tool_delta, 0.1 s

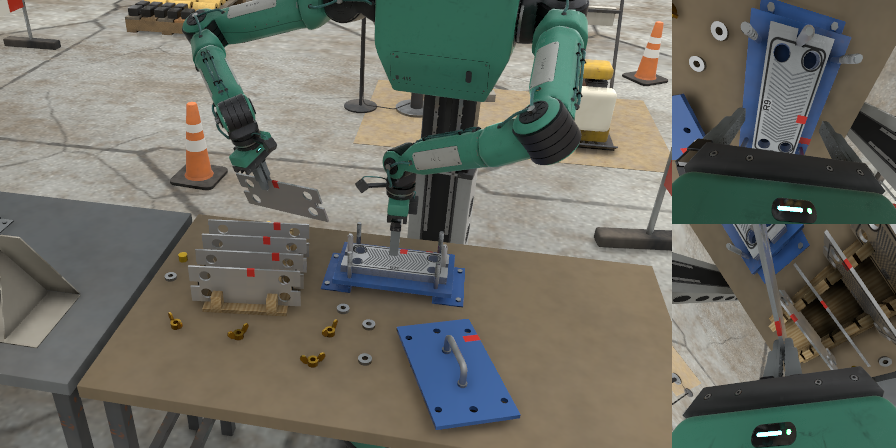R -163 804 1471, 28 95 14, -53 27 -80, 5. L 157 899 1381, -2 100 1, 14 -1 99, 110. Base. Camera 1879, 1 53 85, 100 -1 0

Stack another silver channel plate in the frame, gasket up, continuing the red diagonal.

R554515499516515536495 L520490469491510474500 B500500500
